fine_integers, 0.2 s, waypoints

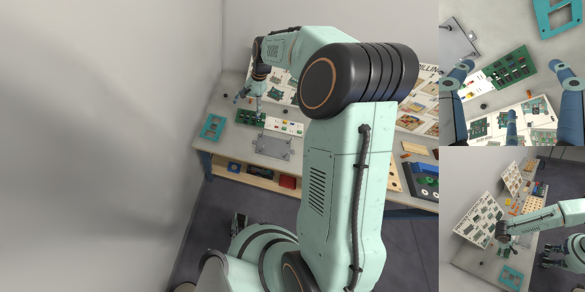R 554 220 134, -1 0 -100, 84 54 0, 137, tips 0 -77 146, 66 38 147, -66 38 147. Base. Camera 33 228 669, 44 13 -89, 28 -96 0
55443,22017,13429,-14991,-27550,16,13709,0,-7683,14648,6630,3799,14682,-6628,3798,14683,0,0,0

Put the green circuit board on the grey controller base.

56231,23288,9929,-14991,-27592,-93,13665,0,-7605,14673,6698,3813,14724,-6695,3815,14724,-10,-20,0
